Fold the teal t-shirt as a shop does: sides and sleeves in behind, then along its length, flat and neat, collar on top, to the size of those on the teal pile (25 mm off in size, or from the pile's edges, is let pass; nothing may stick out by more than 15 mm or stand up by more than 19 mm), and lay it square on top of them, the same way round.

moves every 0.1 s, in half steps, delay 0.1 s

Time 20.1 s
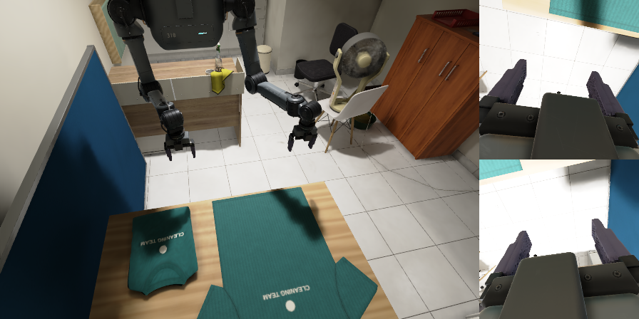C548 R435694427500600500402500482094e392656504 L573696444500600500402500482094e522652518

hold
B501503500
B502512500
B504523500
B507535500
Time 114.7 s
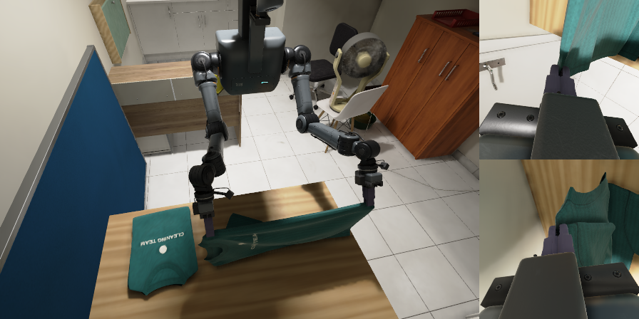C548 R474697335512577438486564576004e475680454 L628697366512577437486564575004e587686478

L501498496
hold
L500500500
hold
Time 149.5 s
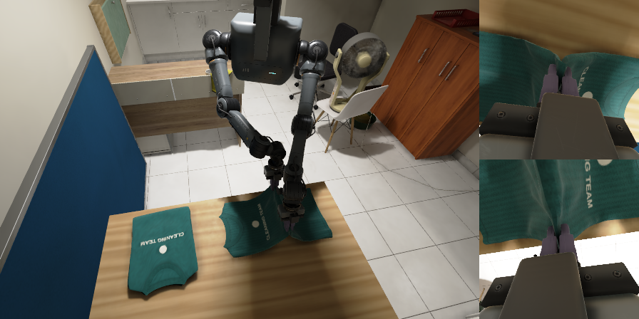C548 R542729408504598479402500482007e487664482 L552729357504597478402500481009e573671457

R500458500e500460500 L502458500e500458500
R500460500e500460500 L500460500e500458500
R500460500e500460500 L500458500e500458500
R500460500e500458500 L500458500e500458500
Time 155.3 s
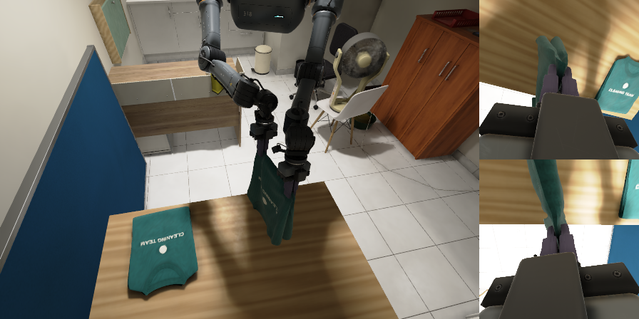C548 R521667406499596471409488462007e472608483 L542667359500596471408488462009e569613460

R454492493495486507500 L476494505495486507500
R454494493495486507500 L477496507495486507500
R455494491495486507500 L479494506495486507500
R455494491495486505500 L478494504495486507500
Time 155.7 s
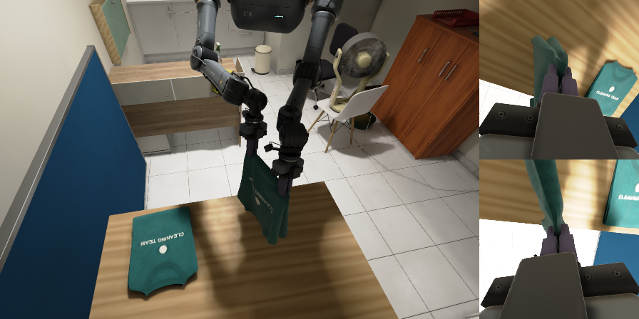C548 R511666405497595468414481452007e464608484 L537666360498595468414482453009e566614462

R455494491495486505500 L476494505495486507500
R453494491495486507500 L475494507495486505500
R455494491495486507500 L477496507495486505500
R457494490495486507500 L477496507495486507500
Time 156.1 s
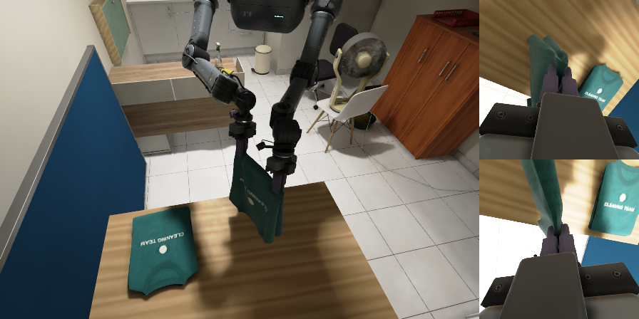C548 R501665403497593464421475444007e455608485 L532665361497593464420476445009e564615465

R455494491495486507500 L475494507495486507500
R455494491495486507500 L475494507495486507500
R455494489495486507500 L477494507495486507500
R457494488495486505500 L477494507495486507500
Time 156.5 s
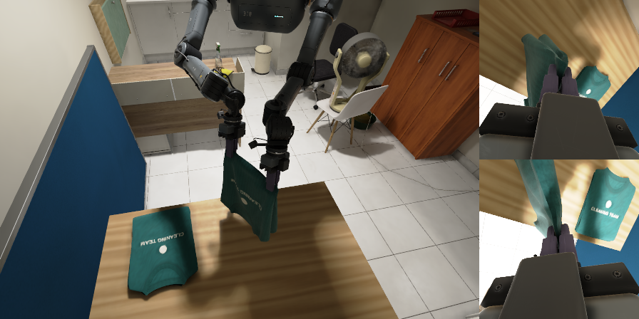C548 R491664401495592460428469437007e447607486 L527664363496592460428470438009e561616467

R457494488495486505500 L475494507495486507500
R457494488495486507500 L473496510495486505500
R457494488495486507500 L475496509495486505500
R457494488495486507500 L473494510495486507500
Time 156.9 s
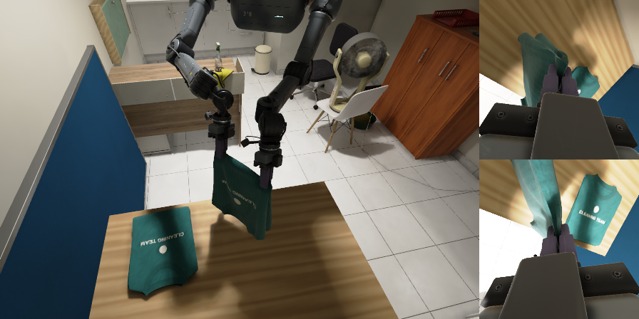C548 R481662398496590457437464431007e439605488 L521663365496590457436464432009e558616469

R459494488495486507500 L473494510495486507500
R459494488495486505500 L475494509495486507500
R459494488495486505500e463482510 L473494510495486507500
R457494488493486507500 L471494510495486507500
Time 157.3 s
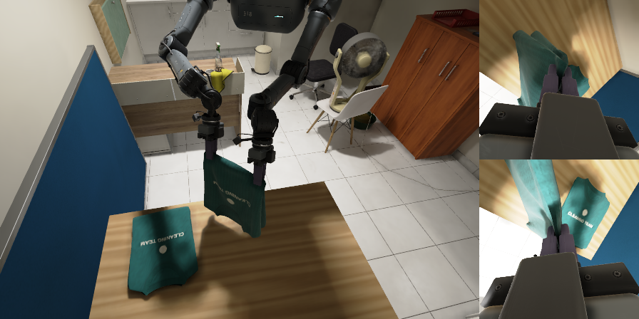C548 R472661396496588453447459426007e431602490 L515662367496588453446458427009e555616471

R458494486493486507500 L473494510495486505500
R461496488495486507500 L471494510495486505500e491500504
R460494486495486507500 L473494510495484507500e498502502
R461494488495486507500 L473496510495486507500e500502502
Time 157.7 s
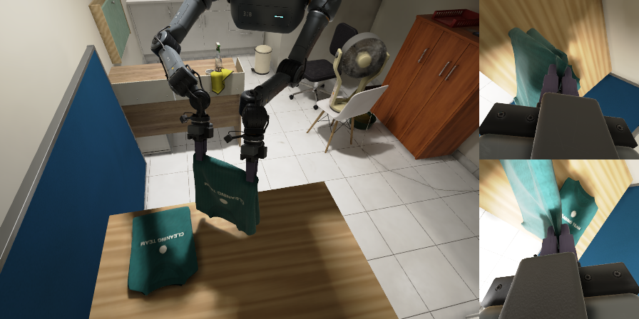C548 R463660393496586449457453423007e425599493 L509661370497586449456453423009e552616473

R461492488495486505500 L471496510495488507500e498500502
R463494487495486505500 L473496510495488507500e498500500
R465494487495488507500 L473494510495486507500e498500500
R467496488495488505500 L476496511497488507500e498498498
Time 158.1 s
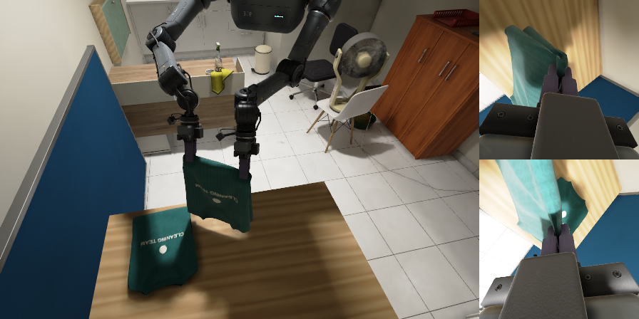C548 R454659390498584446468448421007e420596495 L503660372498584446467449421009e552616473

R469496488497488505500 L477496509497490505500e494496499
R471496490497490505500 L479494506497490505500e492496500
R478494490497492505500 L481494506497490505500e494496499
R478496494497492505500 L483496508497492505500e496496499
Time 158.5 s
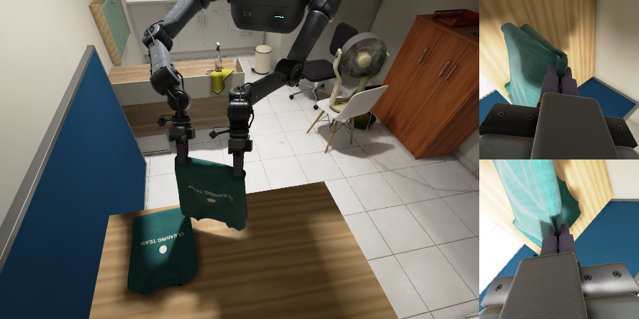C548 R448658388499583444477445420007e417594496 L498659374499583444475446420009e550615473

R482496493496494503500 L485498507496494503500e498498500
R485500495498496502500 L487500505498494502500e498498498
R489498494498494502500 L491498504498494502500e500498498
R491496494 L490496502498496502500e502500498
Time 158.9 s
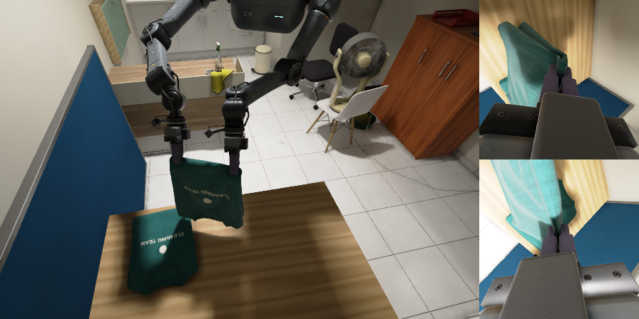C548 R444658386500582442481443420007e415593496 L495658375500582443481444419009e550615473

R491498496498498502500 L492498502498498502500e504500497
R493498497498498502500 L494500501498498502500e504500497
R493498497498496502500 L496498503e504500497
L498500502500498500500e502500498
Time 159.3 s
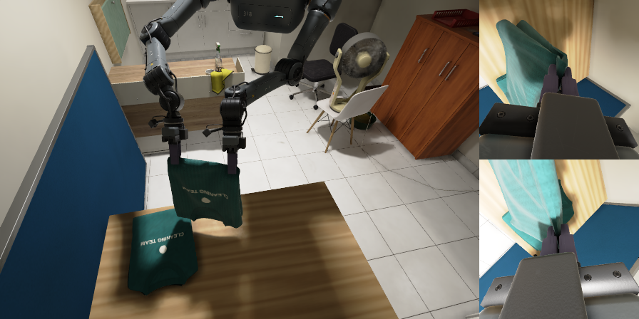C548 R442657386500581442484442420007e415592497 L493658376500581442483443420009e550614472

R498500500500500500500
hold
hold
hold
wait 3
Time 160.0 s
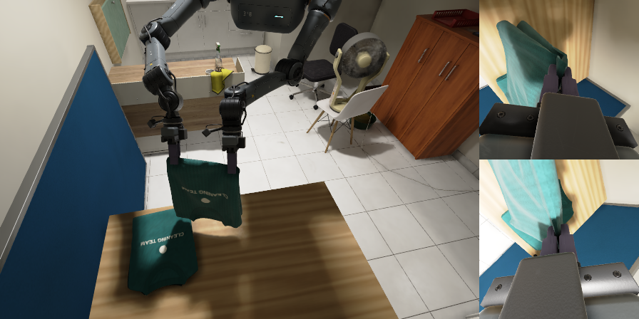C548 R442657386500581442485442420007e414592497 L493658376501581442483443420009e550614472

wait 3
Re505512503
R502498500e512530510
R502500500e521544512
Re525548513
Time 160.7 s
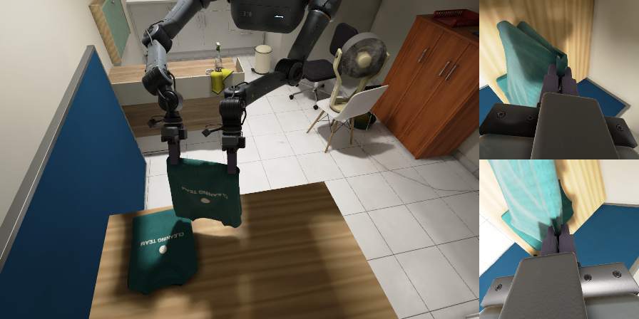C548 R442657386500581442484442420007e416595498 L493658376501581442483443420009e550614472

Re528548515
Re531548514
Re535546513
Re539544512
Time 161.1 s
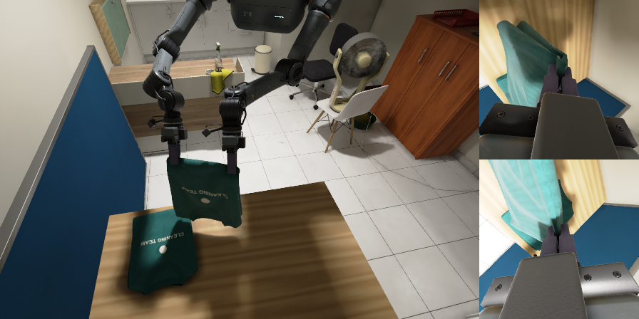C548 R442657386500581442484443420007e422605500 L493658376501581442483443420009e550614472

R502498498498500500500e541542512
Re545540511
Re547536509
Re549534508
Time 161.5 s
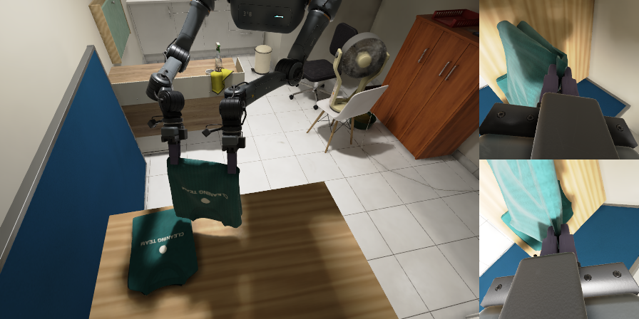C548 R442657386501581442484442420007e432615503 L493658376501581442483443420009e550614472

Re550532506
Re550528506
Re542520506
hold
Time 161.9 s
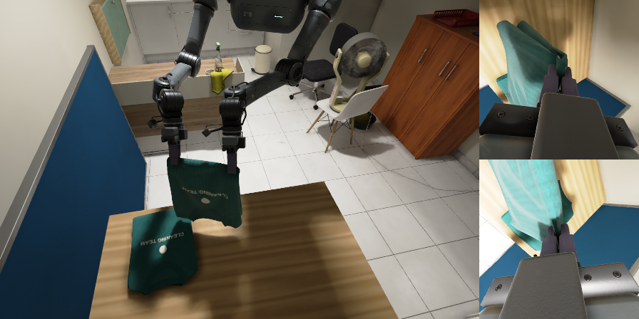C548 R442657386501581442484442420007e443622504 L493658376501581442483443420009e550614472

hold
hold
hold
hold
hold
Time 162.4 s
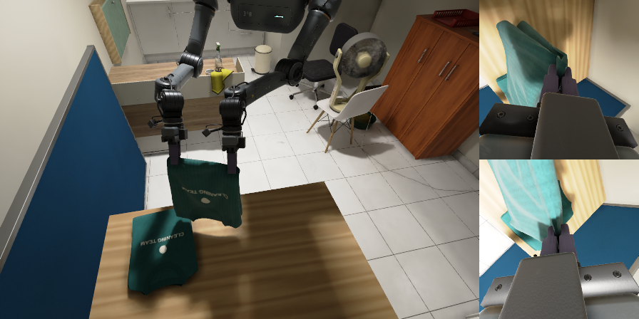C548 R442657386500581442484442420007e445623504 L493658376501581442483443420009e550614472

hold
B500499501
B501494503
B503486507
B505478511
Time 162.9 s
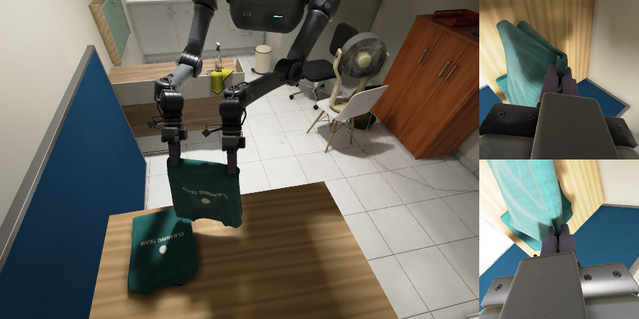C548 R441657385501581441485442420007e444623504 L493658376501581442484443420009e550614472

B507470515
B509463518
B510456521
L498498498 B512450525
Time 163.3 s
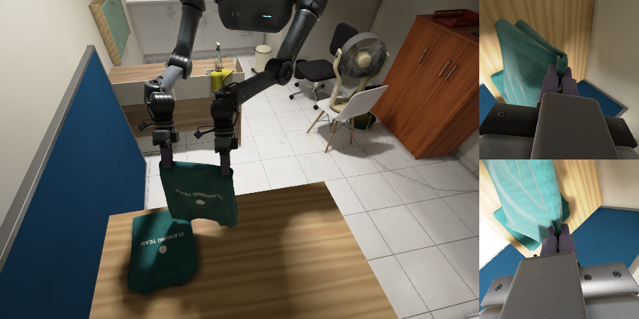C548 R435657381504581442489442419007e433623501 L486658374504581442488443419009e540614473

B513446527
B515442529
R498498500 B515438531
B516435533
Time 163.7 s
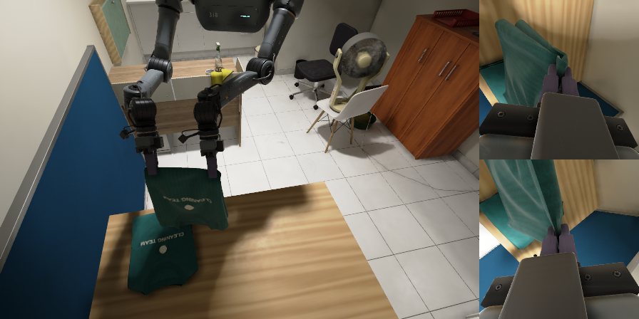C548 R423657373509581442496442418007e413623492 L476658371509581443495443418009e521614474

B517434534
B517434533
B516434533
B516435532
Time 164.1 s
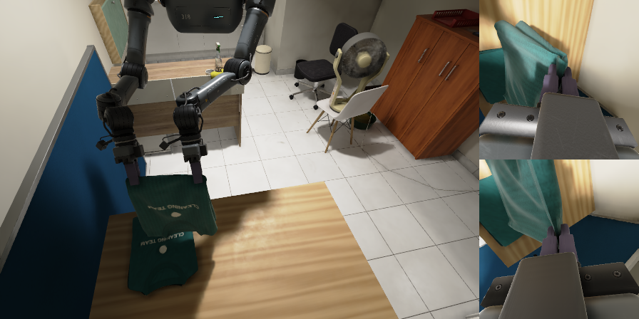C548 R411657362515581443504442418007e389623480 L463658365515581444503443418009e498614473

B515438531
B515441530
B514445528
B512450525
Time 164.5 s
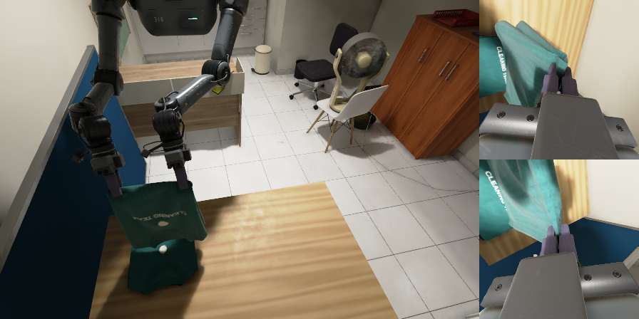C548 R401657351520581445512442419007e367623466 L453658359520581446511443419009e477614470

B510456522
B509462519
B507469516
B505476512
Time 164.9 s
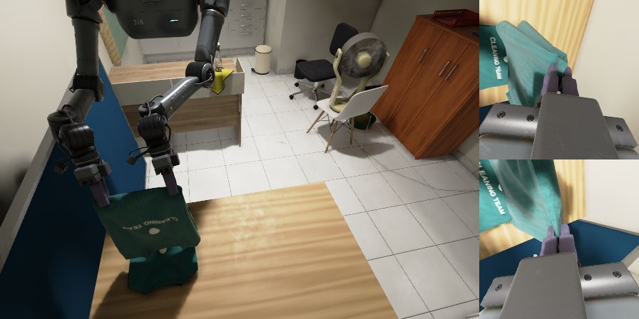C548 R394657343524581446517442420007e352623454 L445658354524581447517443420009e461614466

B503484508
B502492504
hold
hold
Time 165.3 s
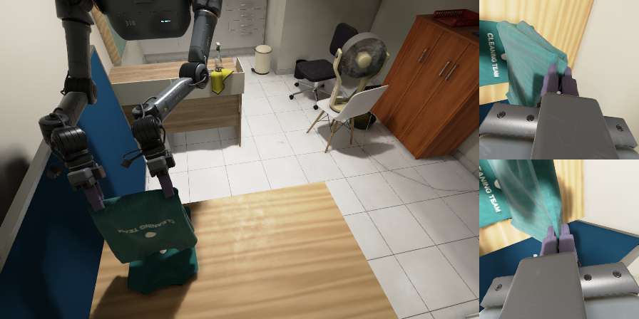C548 R393657340525581447519442421007e346623450 L443658353525581448518443420009e455614464

hold
hold
hold
hold
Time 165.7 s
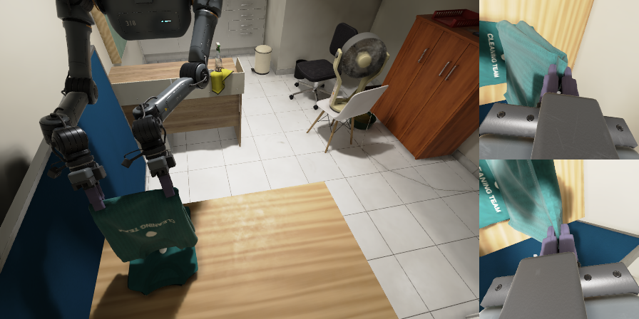C548 R393657340525581447519442421007e347623450 L444658353525581448518443420009e456614464

hold
hold
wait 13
L500498500
R500498500e504510497 Le502510498
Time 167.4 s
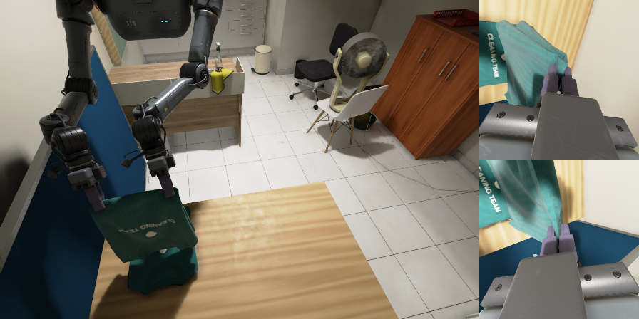C548 R393657340525581447519442421007e347623450 L444658353525581448518443420009e455614464

Re505518497 Le505518497
Re507522496 Le505520495
Re509524496 Le505522493
Re511528494 Le507526493
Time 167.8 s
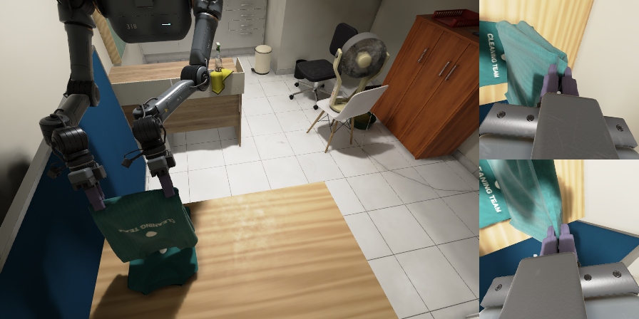C548 R393657340525581447519442421007e348626449 L444658353525581448518443420009e456617463

R500498500e513530493 L500498500e508528490
Re517532492 Le510528490
Re519532492 Le510528488
Re518530490 Le510528488
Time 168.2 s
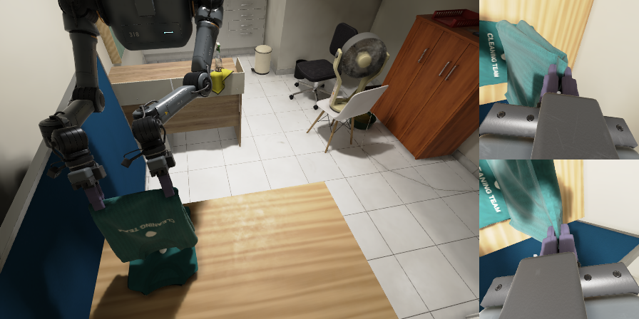C548 R393657340525581447519442421007e350633448 L443658353525581447518443420009e458623462

Re518530490 Le510528488
Re520530490 Le510526488
Re523530491 Le510526488
Re525528491 Le509524486
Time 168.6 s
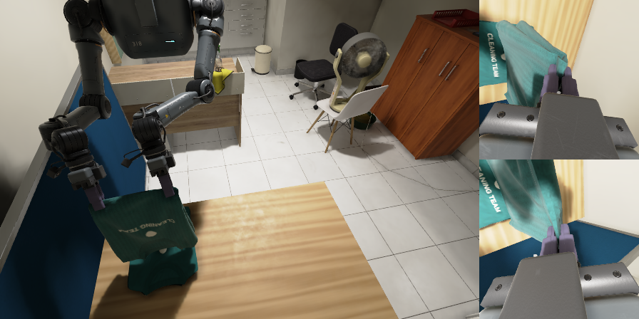C548 R393657340525581447519442421007e355640446 L444658353525581448518443420009e460630459

R500500498e525526491 Le509524486
Re521522492 L500500500e510520488
R500500500e517518492 Le506516491
Re513514495 Le505512493
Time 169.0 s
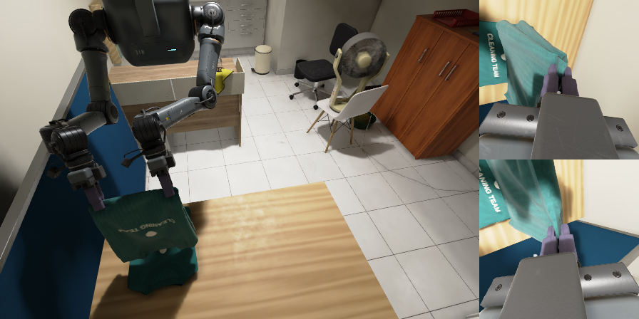C548 R393657340525581447519442421007e360646444 L444658353525581448518443420009e462635456

Re509510496 L500502500e505510495
Le504506497
hold
hold
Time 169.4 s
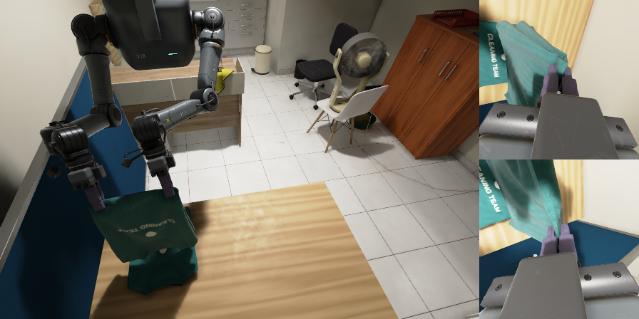C548 R393657340525581447519442421007e362648443 L444658353525581448518443420009e463637455

hold
hold
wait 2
Re506506499 Le501504496
Re509510496 L500498500e503508493
